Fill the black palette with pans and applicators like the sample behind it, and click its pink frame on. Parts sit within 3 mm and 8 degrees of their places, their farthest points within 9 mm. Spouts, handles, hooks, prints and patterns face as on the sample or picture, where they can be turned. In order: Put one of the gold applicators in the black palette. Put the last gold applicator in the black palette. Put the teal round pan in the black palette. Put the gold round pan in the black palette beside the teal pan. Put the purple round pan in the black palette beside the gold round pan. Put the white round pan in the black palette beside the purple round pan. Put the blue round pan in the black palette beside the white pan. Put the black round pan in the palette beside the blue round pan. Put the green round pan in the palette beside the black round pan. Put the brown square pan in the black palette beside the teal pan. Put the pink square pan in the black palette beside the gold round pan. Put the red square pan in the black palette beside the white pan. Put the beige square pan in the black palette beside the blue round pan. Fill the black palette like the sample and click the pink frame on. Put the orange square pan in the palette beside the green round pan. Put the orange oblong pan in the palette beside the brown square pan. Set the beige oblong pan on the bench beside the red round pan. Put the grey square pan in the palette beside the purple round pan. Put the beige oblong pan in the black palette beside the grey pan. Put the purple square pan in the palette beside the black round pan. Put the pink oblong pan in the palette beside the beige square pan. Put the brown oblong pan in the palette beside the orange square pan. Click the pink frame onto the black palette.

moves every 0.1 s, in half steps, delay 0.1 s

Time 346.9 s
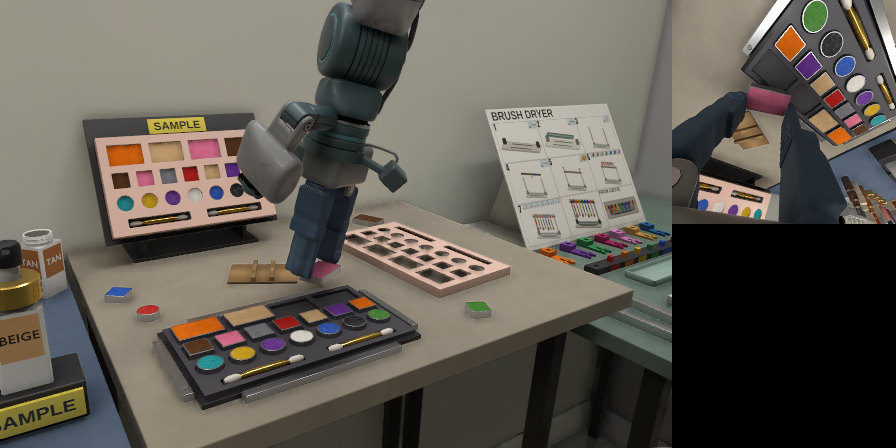C517 R492561399477597500451488414046e546435339

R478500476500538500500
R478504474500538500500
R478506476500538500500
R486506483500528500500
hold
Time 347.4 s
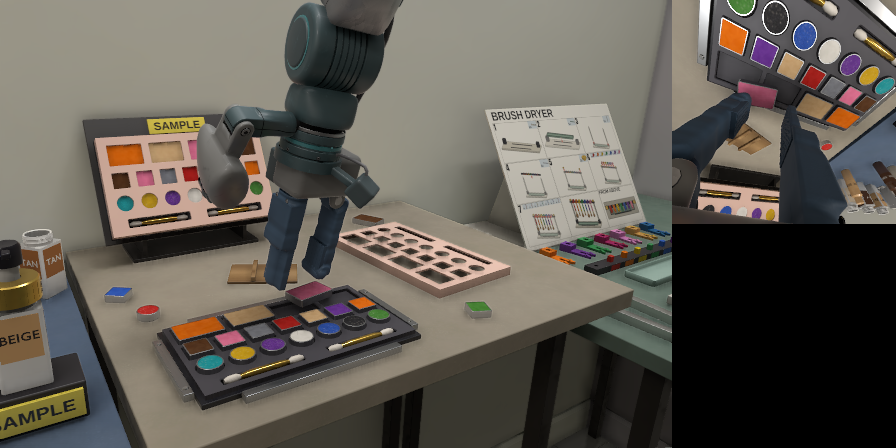C517 R486562394479597508425489435041e544434334

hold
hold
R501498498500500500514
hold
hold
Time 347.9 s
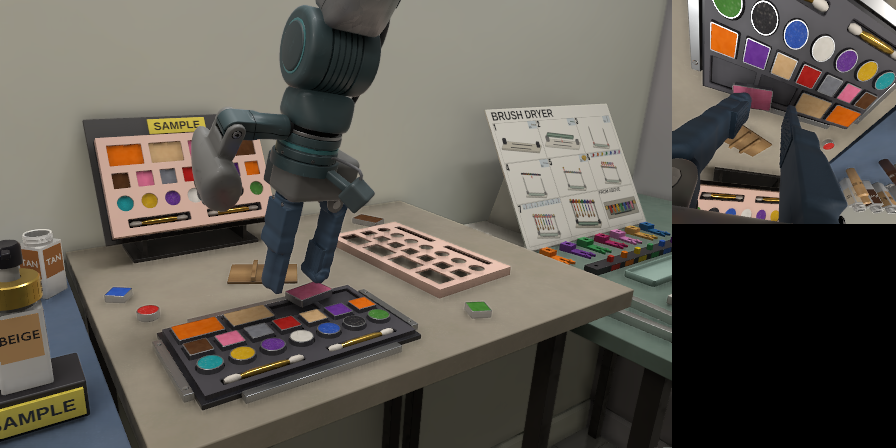C517 R486563393479597509423489437042e544434334

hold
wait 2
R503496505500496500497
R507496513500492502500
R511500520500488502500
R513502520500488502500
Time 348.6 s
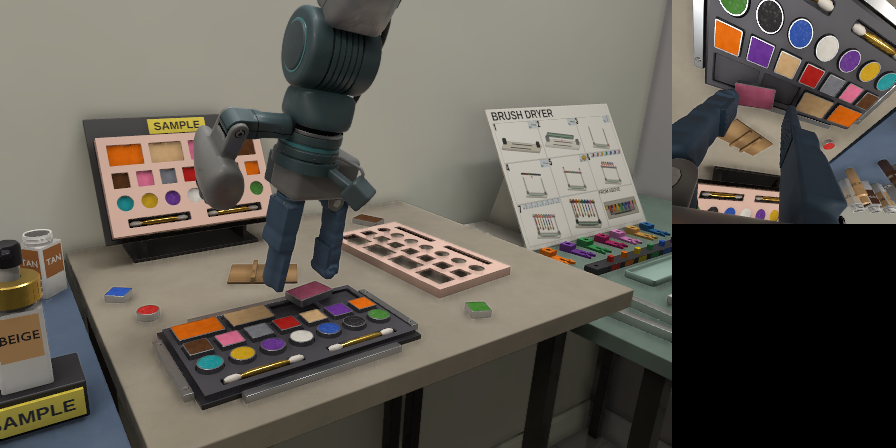C517 R487562395478597508425489435055e544434334

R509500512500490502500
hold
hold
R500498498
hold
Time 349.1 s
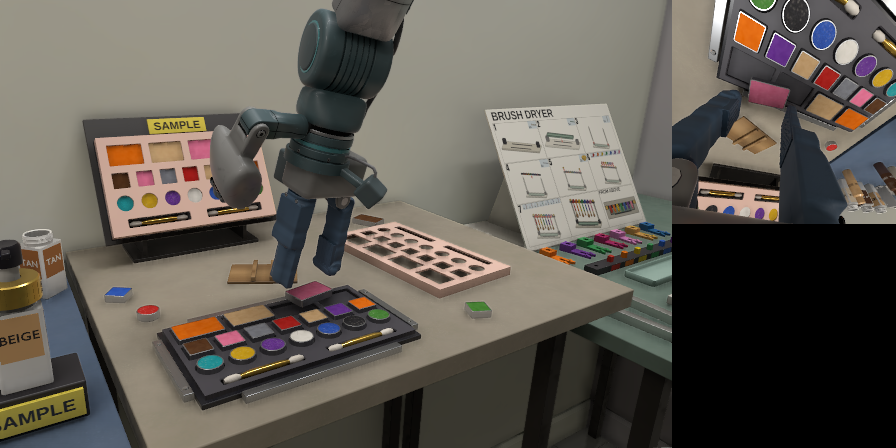C517 R488563398477597507429488430052e544435337

hold
hold
R501504496
R503512495
R503514495
R501510498
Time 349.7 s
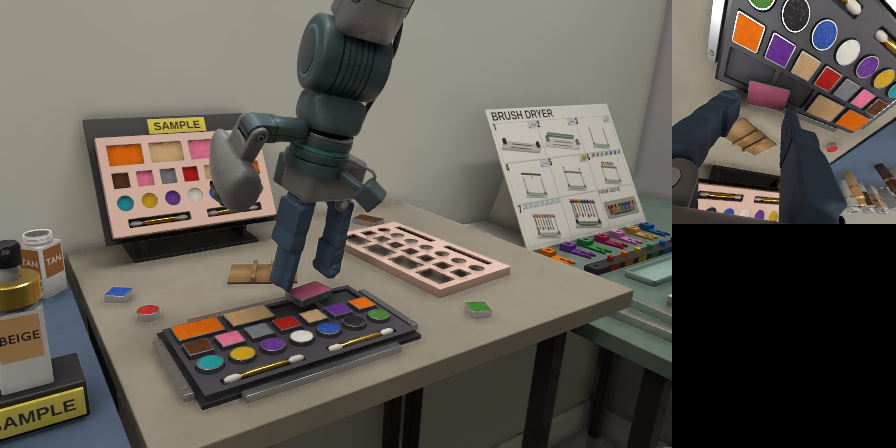C517 R488564397477597507429488430052e544435337

R501506498
hold
hold
hold
R501498498500500498491
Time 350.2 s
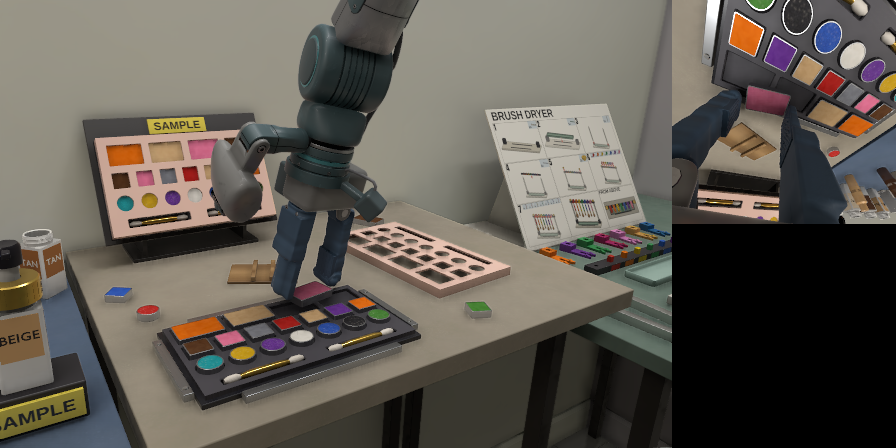C517 R489566397477597507429488430052e543435338

hold
hold
hold
R500498498500500502494
hold
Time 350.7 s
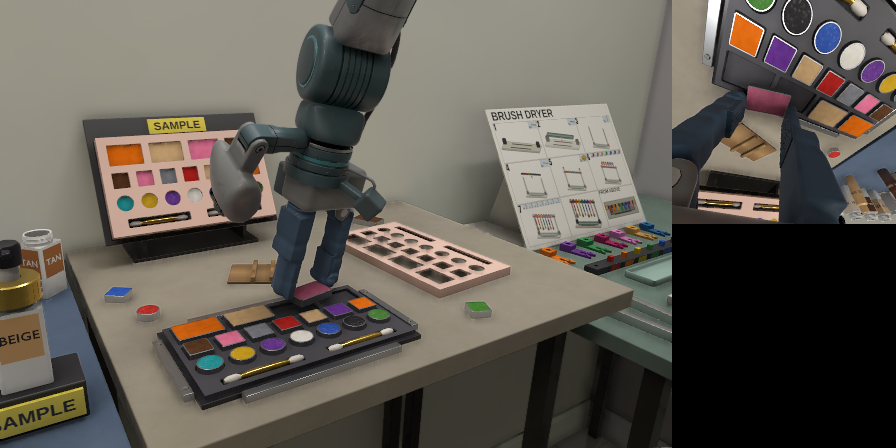C517 R489566397477597506429488430047e543436338

hold
hold
R501490498
R501484498502502500500
R496482491502510500500
R487488480500518500500
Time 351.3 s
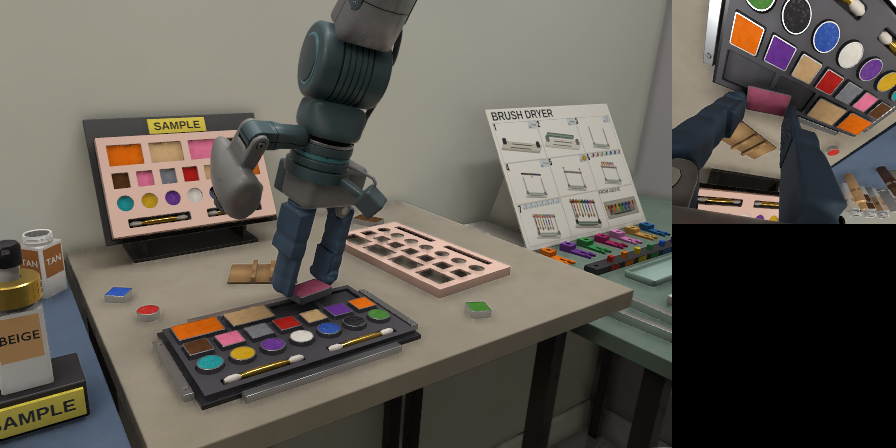C517 R489565397477597507429488431047e543435337

R481496472498526500500
R479500470498528500500
R487500480500518502500
R496498491
hold
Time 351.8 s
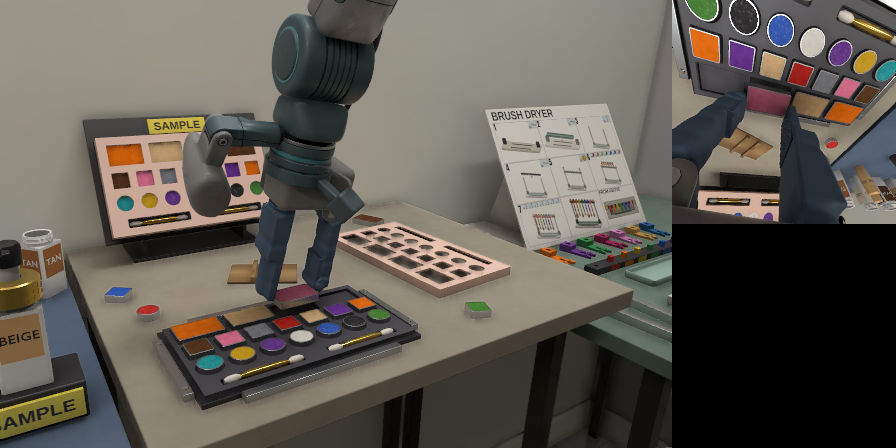C517 R484564392479597511417488445047e542434333

hold
R502502500
R502504500
R502506500
R502506500
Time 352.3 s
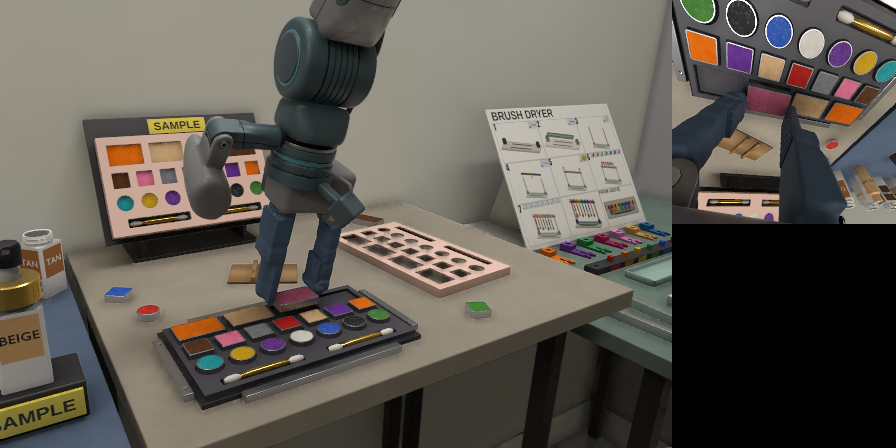C517 R485565392478597511417487445047e542434334

R502506500
R501504498
hold
hold
hold
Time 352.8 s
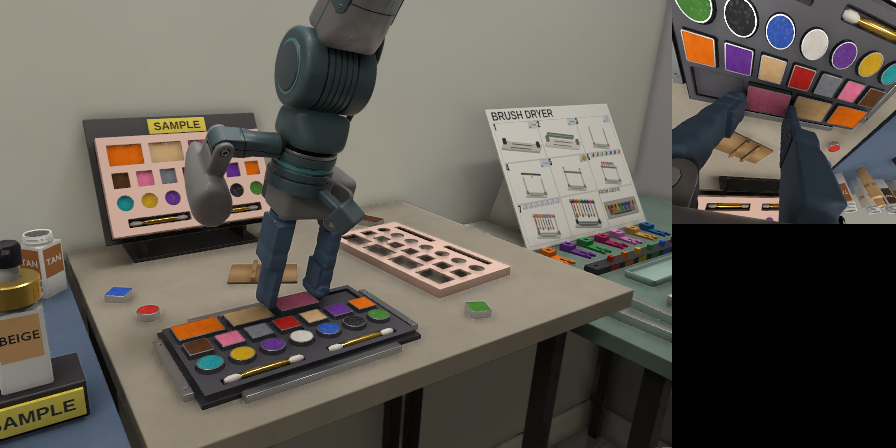C517 R485567392478597511417487445047e542435335

R501498498500500500510
R502498500500500500504
R502494500
R501488498
R503478505
R507470519500498500500
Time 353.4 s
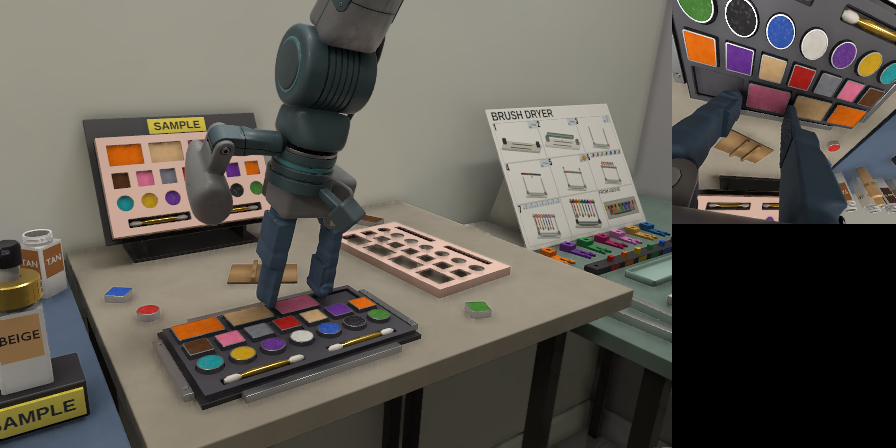C517 R485566392478597511417487445051e542434334

R515470546500494500486
R526482574500488500500
R533492595499486502500
R535498603499486502500
R533496603500486502500
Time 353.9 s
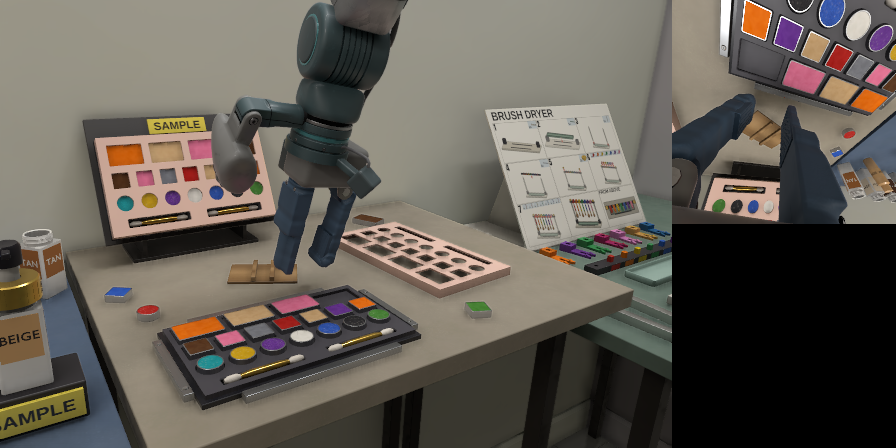C517 R489561406477597508421486440037e544436340

R532496601500484500500
R534496601500484500500
R534498601500486500500
R534498601500486502500
R532498601500486502500
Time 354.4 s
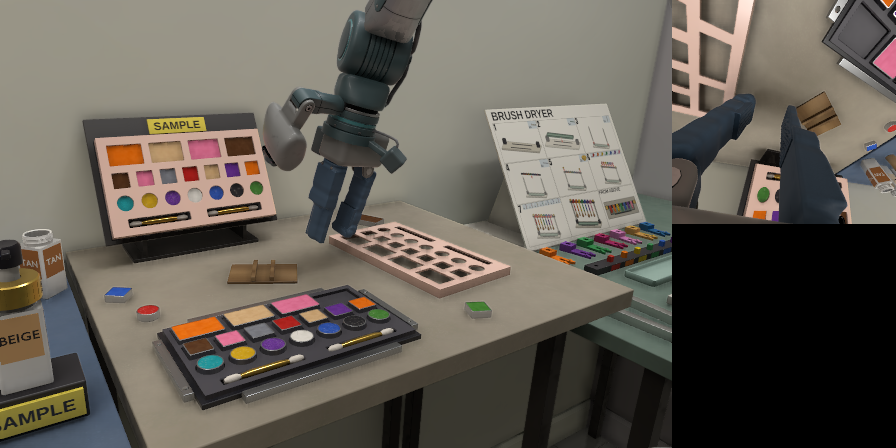C517 R498561433475597504430484430037e545444357

R532496601500486502500
R532498601500486500500
R534502601500484500500
R534510601500484502500
R530512592500486502500
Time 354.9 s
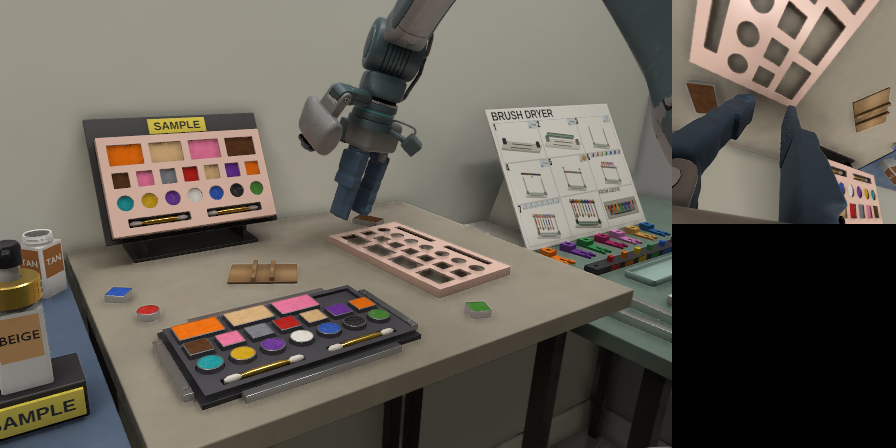C517 R506561459474596499441483422037e547459376

R524512576500490502500
R517508554502492500500
R512504534502496500500
R506500517
R503500505
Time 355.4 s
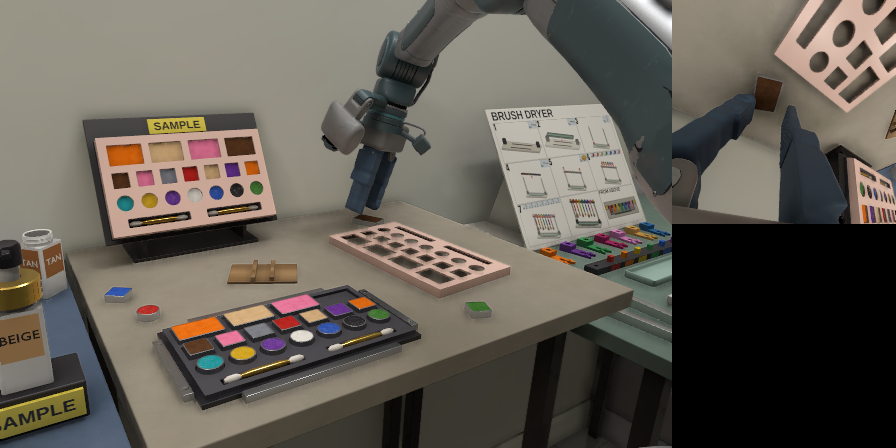C517 R511565477473596495448482417037e548476390

hold
hold
hold
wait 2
R499494496
hold
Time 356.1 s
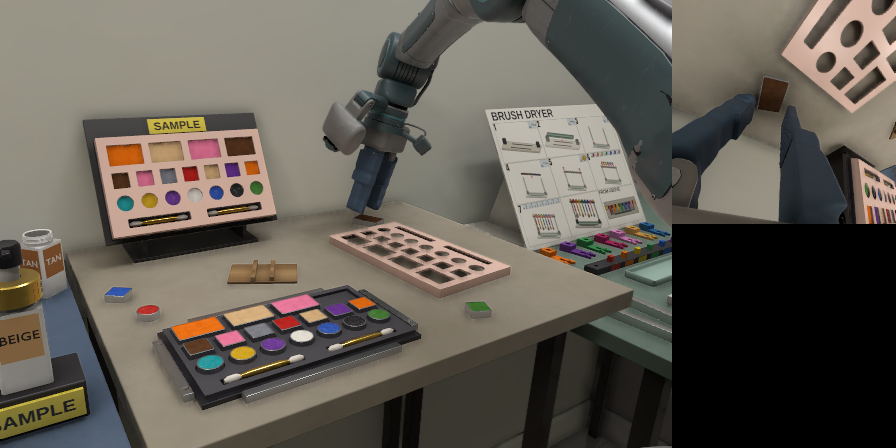C517 R512565478473596496448482417037e548477391

hold
hold
R502506500500498500500
R504514499
R504518499
R503514497
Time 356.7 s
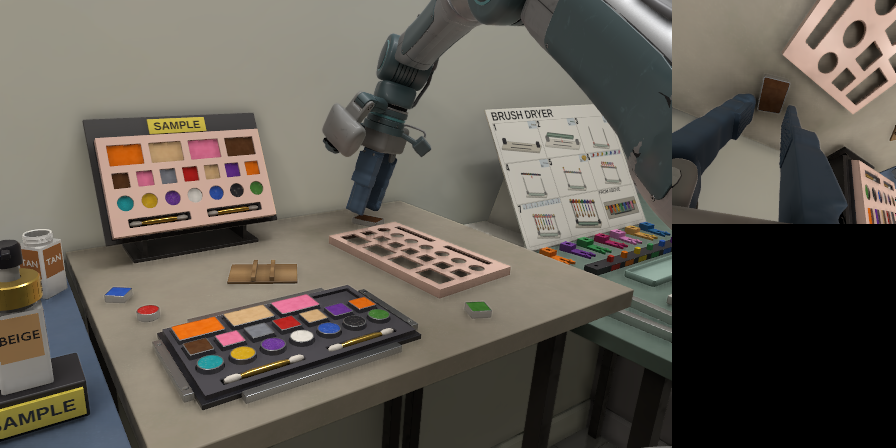C517 R512566479473596495449482416037e548478391

R501508498
R501502498
hold
R501498496500500500489
hold
hold
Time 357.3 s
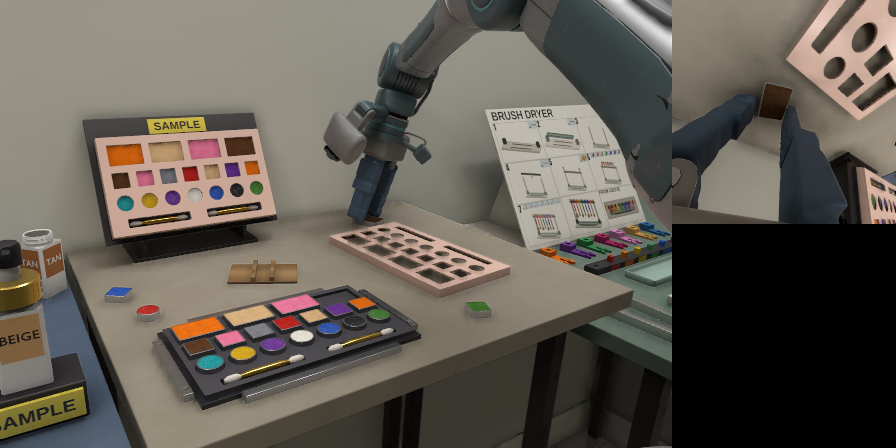C517 R512569479473596495449482416037e548479392

hold
hold
hold
R501496498500500502495
hold
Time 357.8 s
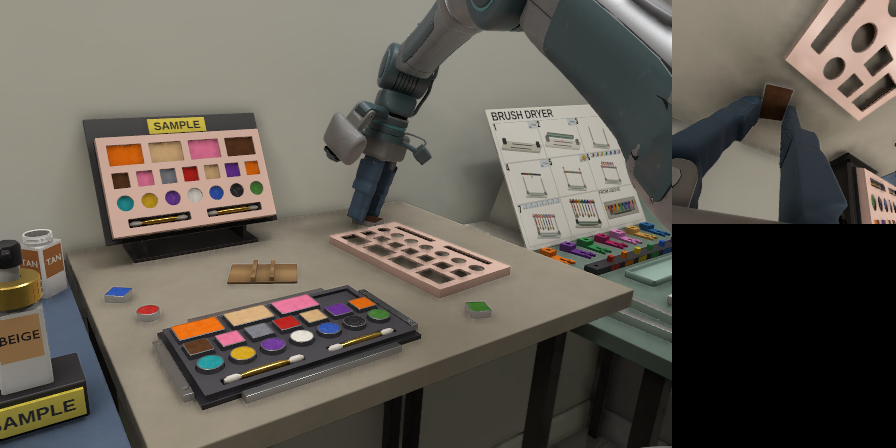C517 R512569479473596495449482416030e548479392

hold
hold
R499488496
R499480494
R498470484502494500500
R498466466500488500500
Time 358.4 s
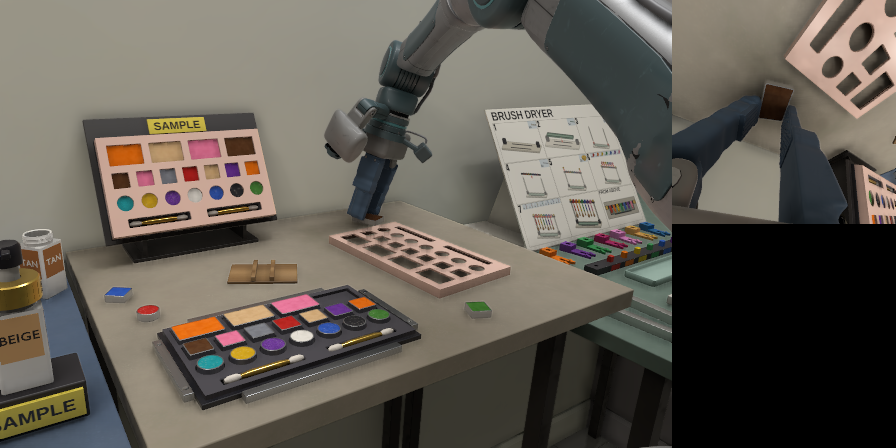C517 R512567479473596495449481416030e549478391

R493464438500476500500
R491472412500466498500
R488482396500462498500
R489492394500462500500
R490496396498460500500
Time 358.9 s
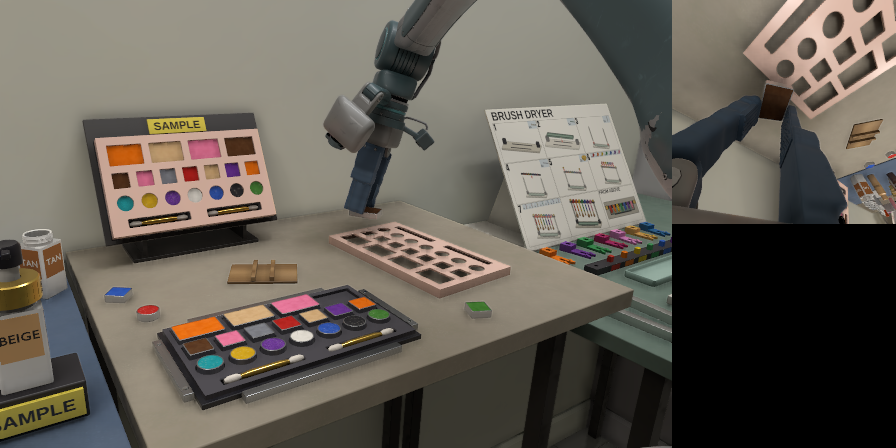C517 R510561462475596491468482407030e548464382

R490498398498460500500
R490496398498460499500
R490498396500460498500
R490496396500460498500
R488498396498460500500
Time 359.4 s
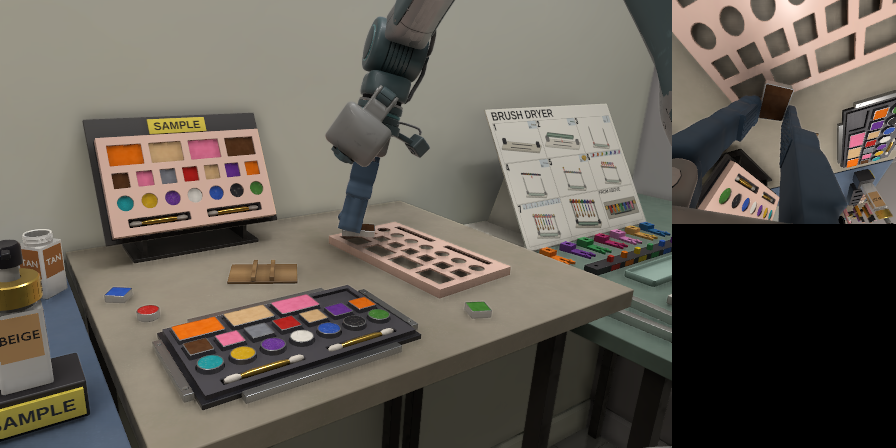C517 R508561437480596482502482402030e546452368

R488496396498460500500
R490498396498462500500
R490502396500462500500
R491506399500462500500
R490508414498466499500
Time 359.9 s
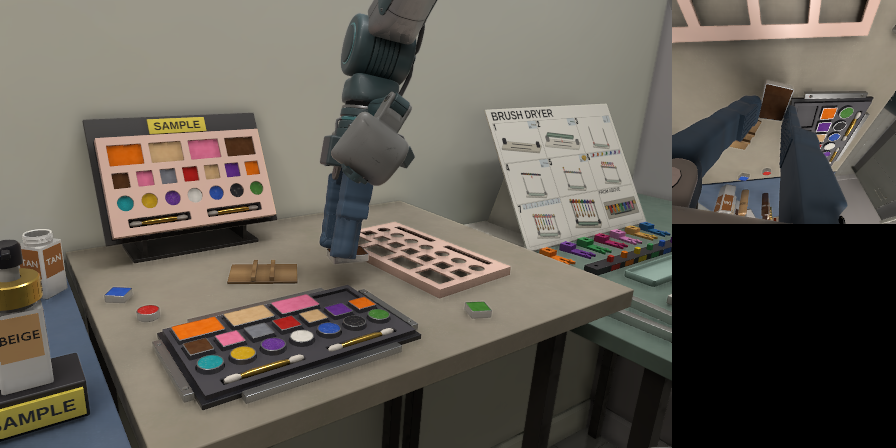C517 R505561411487596476535482408030e545443355

R492508430498474499500
R495508454498482500500
R499504469500488500500
R501500485
hold
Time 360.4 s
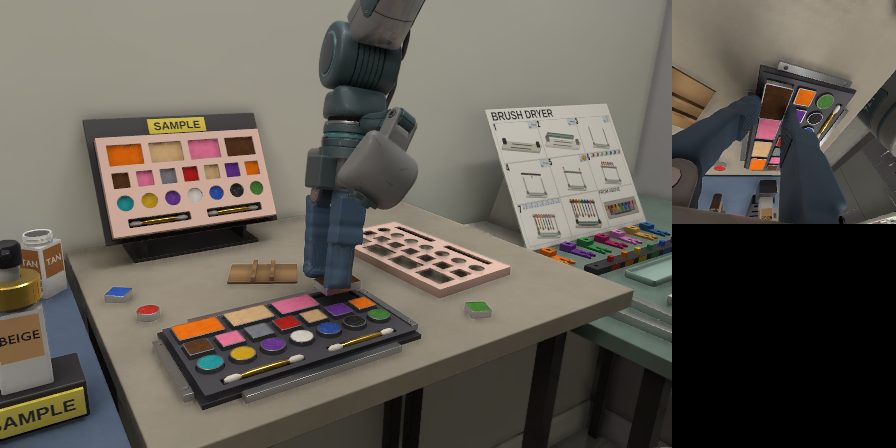C517 R503564395493596473554481418030e543440349

R500498498
hold
hold
hold
R501500498
R501506498
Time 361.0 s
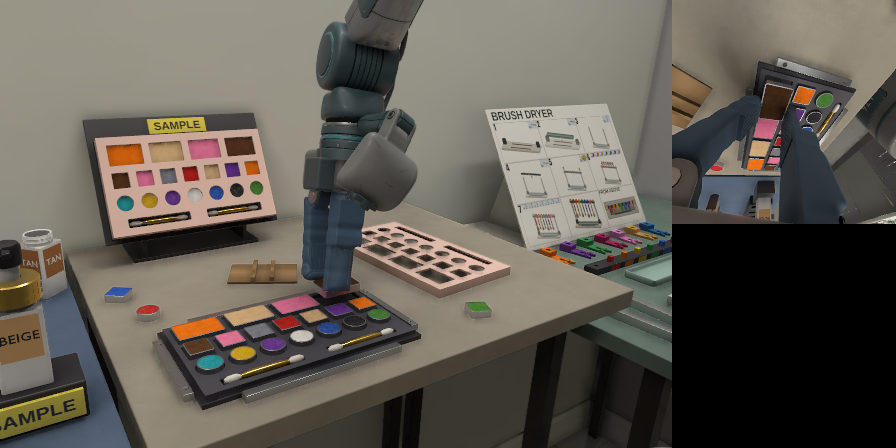C517 R503564395493596473555481418030e543440348

R501508498
R501508498
R501506498
R501504498
hold
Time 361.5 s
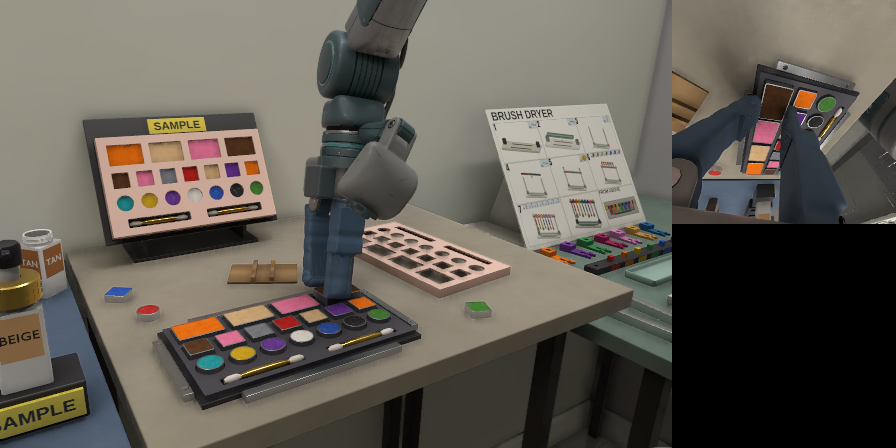C517 R503566395493596473555481418030e542440349

R500498498
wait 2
R501498496500500500510
R501498496500500500504
R500494498
R500488498
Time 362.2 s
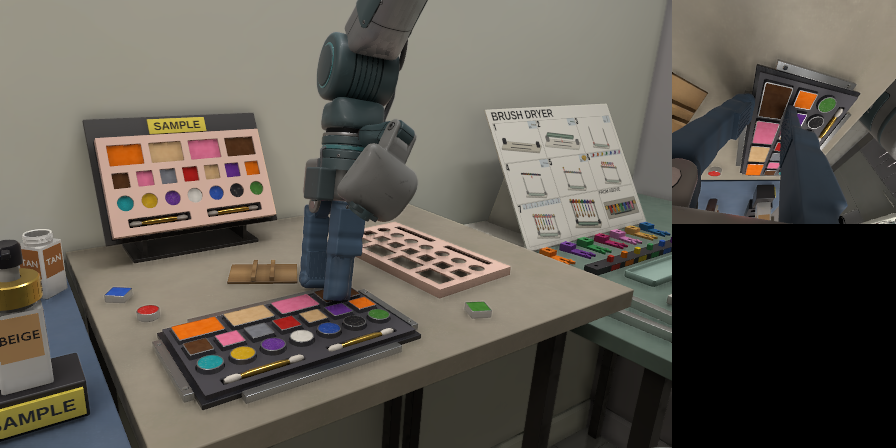C517 R503567395493596473555481418038e542441350

R502478501500504500538
R507470504501508498500
R514470515503518495500
R523478527504528493500
R529488536504538493500
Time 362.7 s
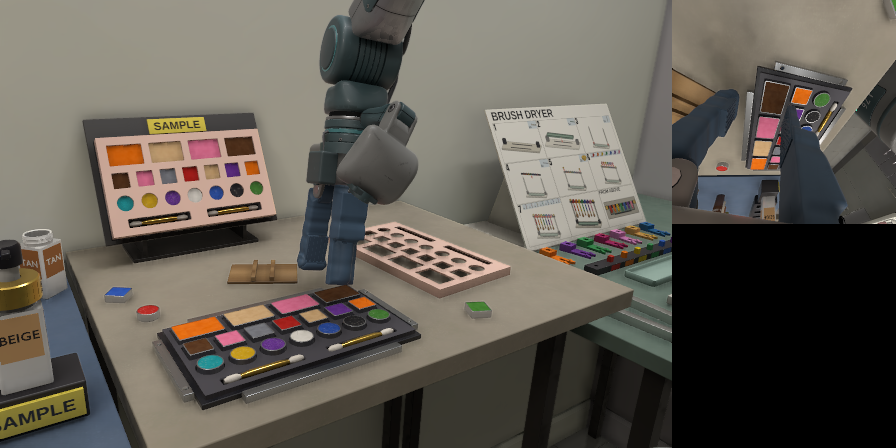C517 R504562396493596475549481415068e544439347

R530496540504540491500
R530498540504540491500
R530498540504540489500
R530496538502540489500
R530496538502540489500
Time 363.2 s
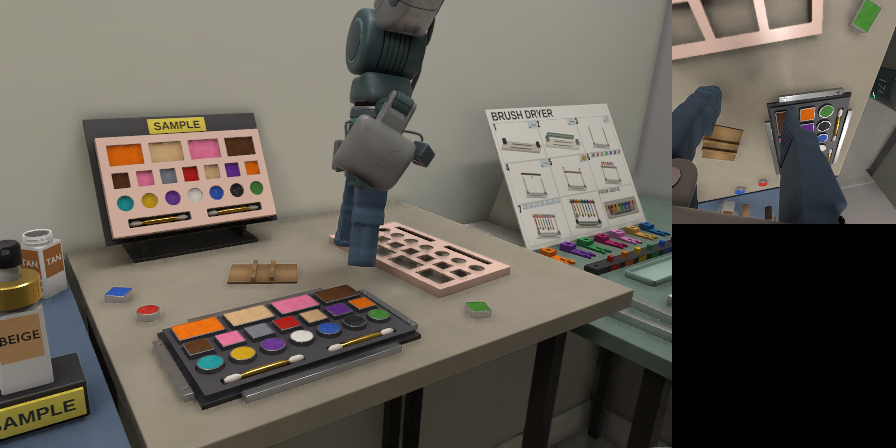C517 R511561407493598480516481403072e547440350

R530498540502538489500
R532498540500538490500
R530498540500540490500
R530498538499540488500
R530498538497540488500
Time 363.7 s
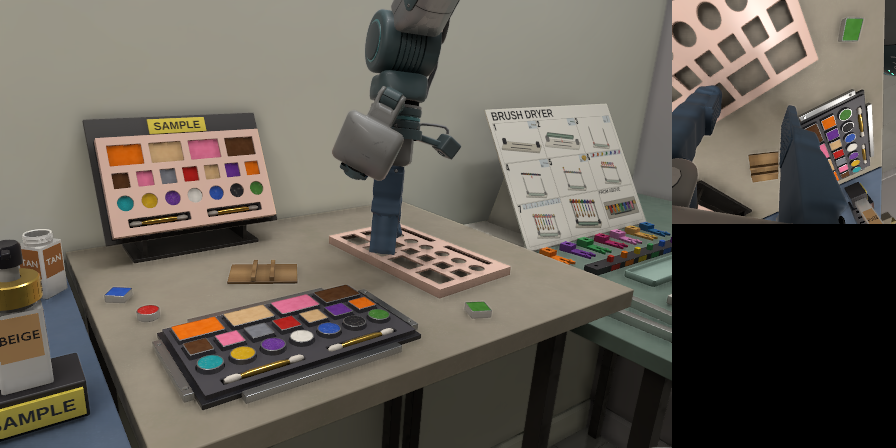C517 R519560418495598482480481404072e549442355

R530496538498538490500
R532498540498538490500
R530498538496540491500
R530500538496540491500
R530504538494540491500
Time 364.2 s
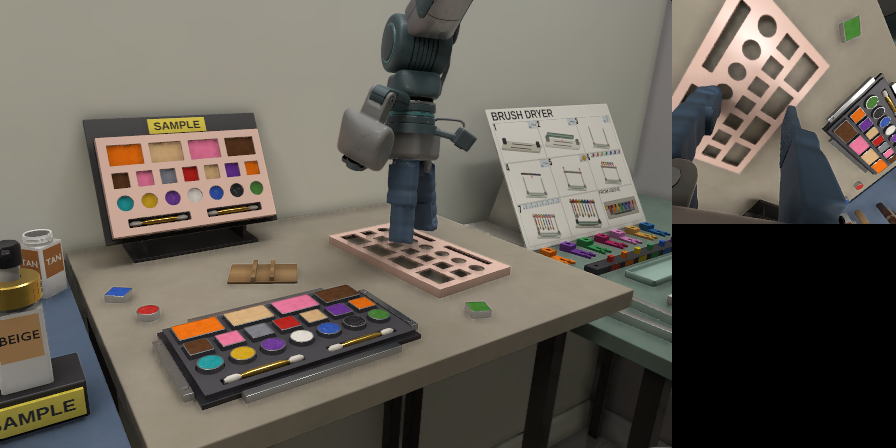C517 R527561428498598480446482418072e550447363

R527508535494536493500
R523510529496530493500
R517508521497520495500
R511504512499514496500
R506502507500508500500
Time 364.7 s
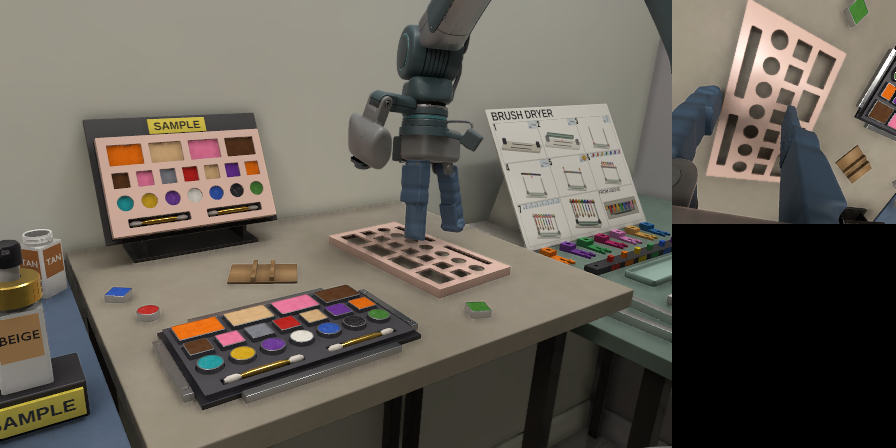C517 R533563437498597476424483437072e552453371

hold
R501498498
hold
hold
R501504498
R502508500
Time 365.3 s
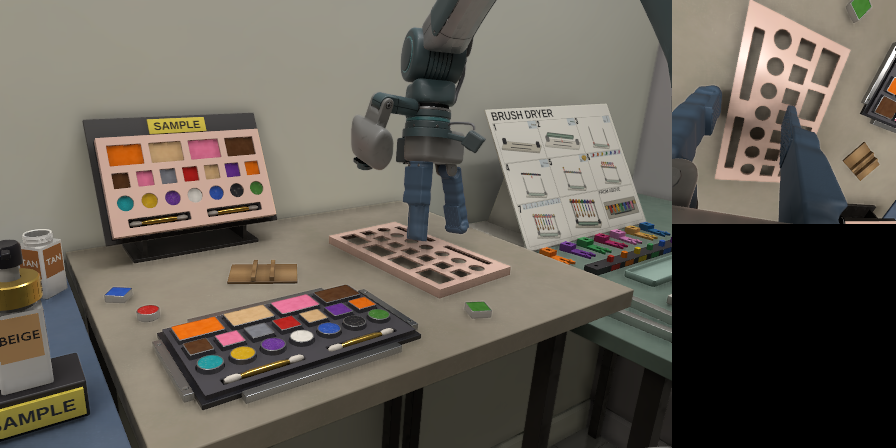C517 R533564438497597476422483440072e553453372

R504514499
R504514501
R502512500
R500508498
R499504496
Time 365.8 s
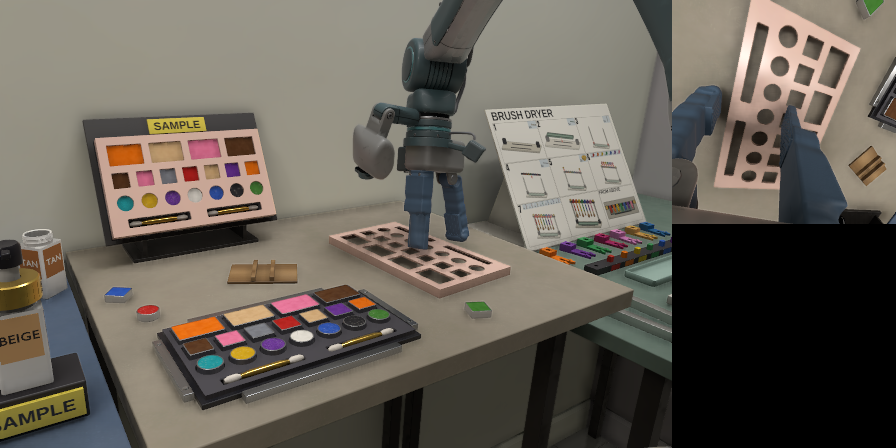C517 R534567439497597476422483440072e553455374

hold
R501498498
R501498498500500500486
hold
hold
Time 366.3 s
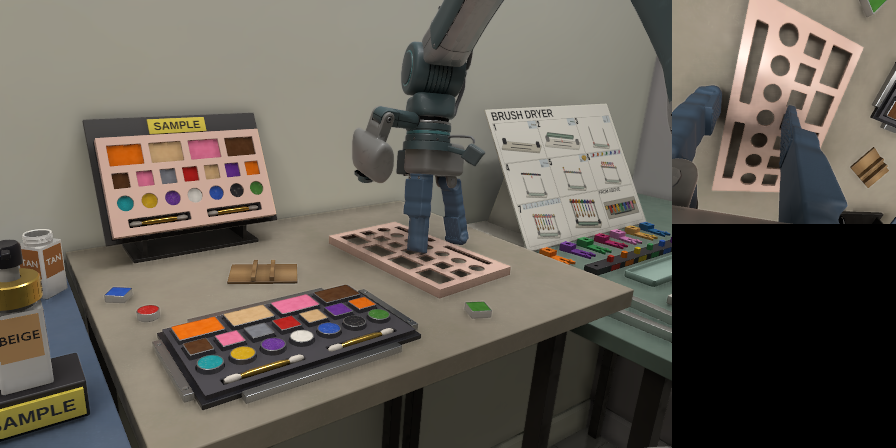C517 R534568439497597476422483440071e553455374

hold
hold
R501500498501500498492
hold
hold
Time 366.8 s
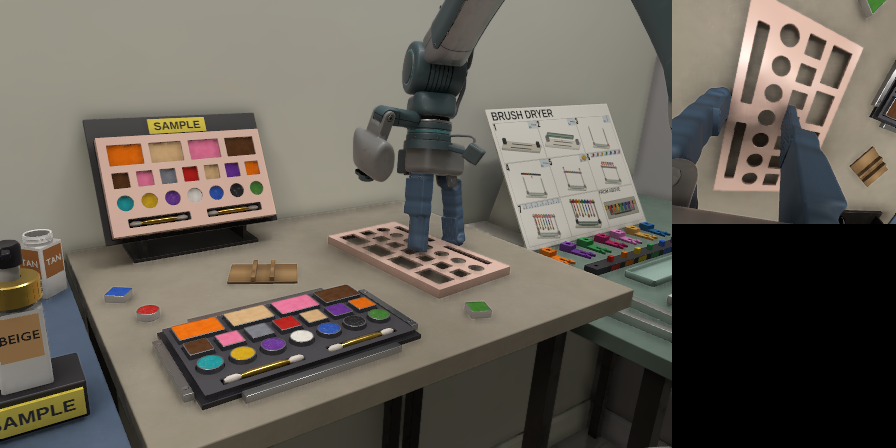C517 R534568439497597476422482440063e553455374

R501494496
R499488496
R495478489501506498500
R489470480500512500500
R486472477500516500500
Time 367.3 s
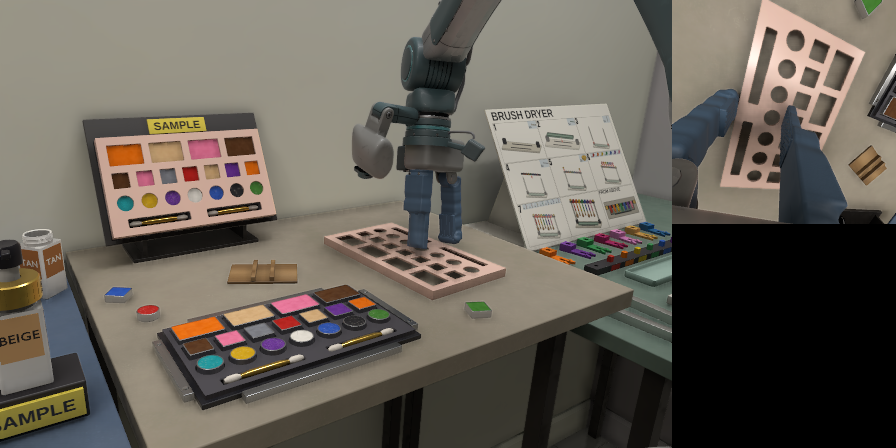C517 R534566438497597476421483441055e553454373

R490486484
hold
R501498498500500500503
hold
R501496498500500500508
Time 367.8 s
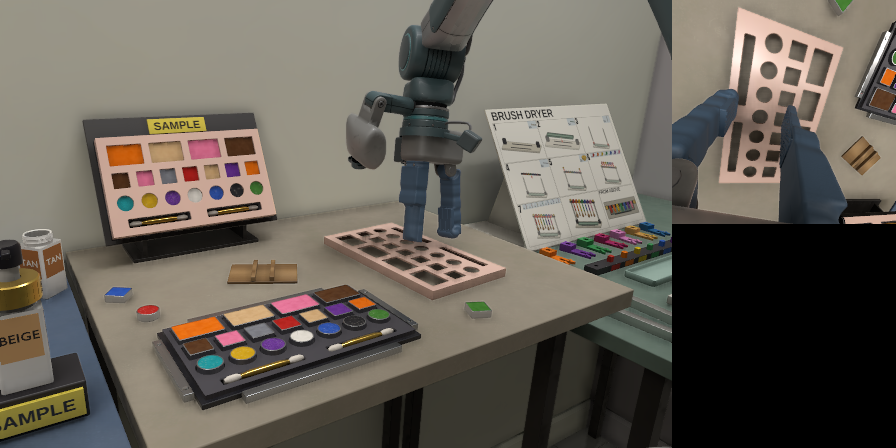C517 R532563435496597476417483447058e552452370

R500498498
hold
hold
hold
R502502500500496500506
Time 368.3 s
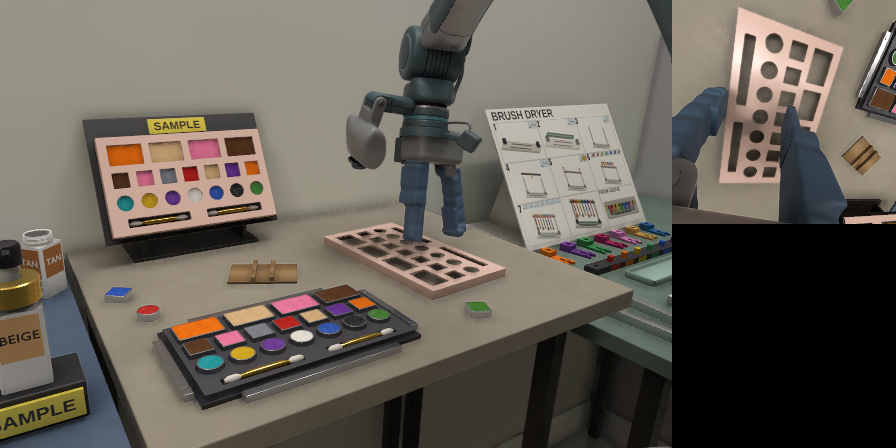C517 R532563435496597476417483447066e552452370

R503510505500490500500
R504516507500490502500
R501516506502492501500
R502514501
R500510498500498500500
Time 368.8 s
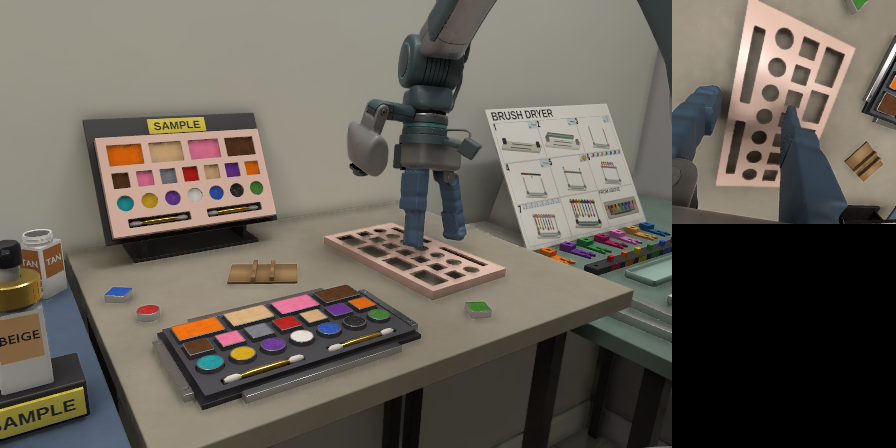C517 R532566437496597476420483442072e552454372

R500506498
R500502498
hold
hold
R501498498500500500486
hold
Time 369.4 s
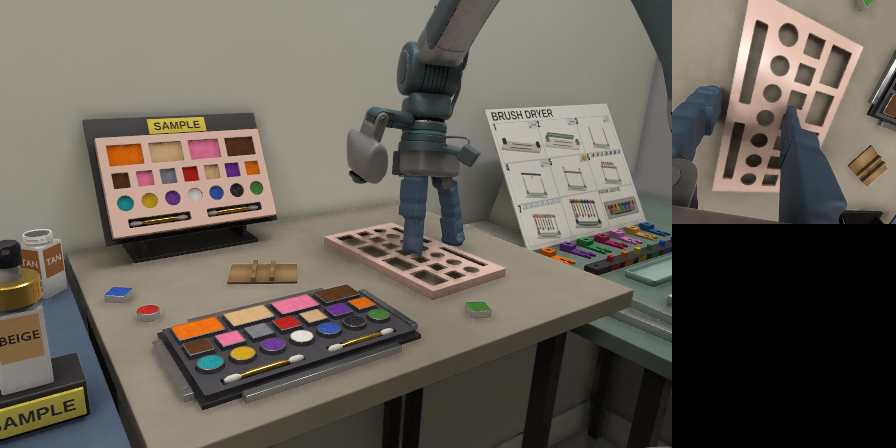C517 R532568437497597476421483442072e552455373

hold
hold
hold
R500498498502500500491
hold
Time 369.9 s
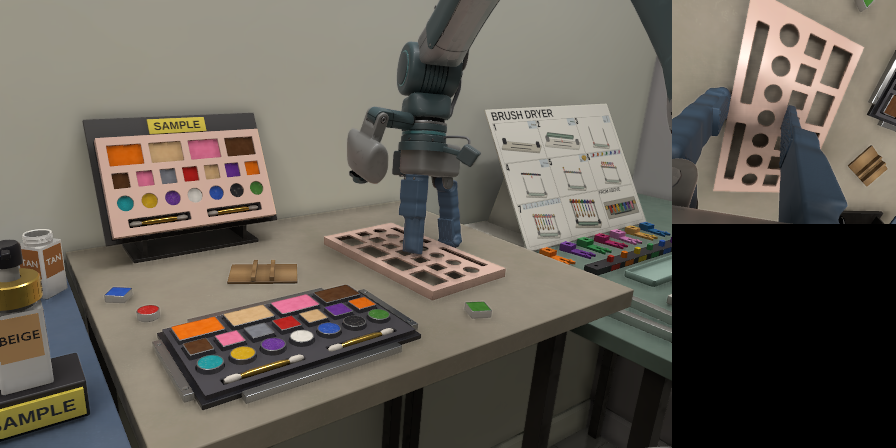C517 R532568437497597476421483442063e552455373

hold
R501498496
R501498496500500500500
R501494496
R501488498
R499478494500502500500
R493470487500508500500
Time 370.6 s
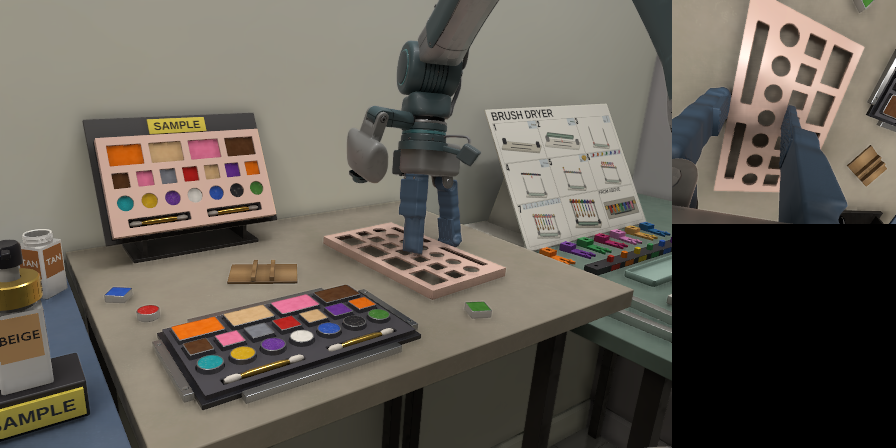C517 R532568437497597476421483441063e552454373

R483468473500518500500
R474476459500530500500
R467484448500538500500
R464492445500540500500
R464496445500540500500
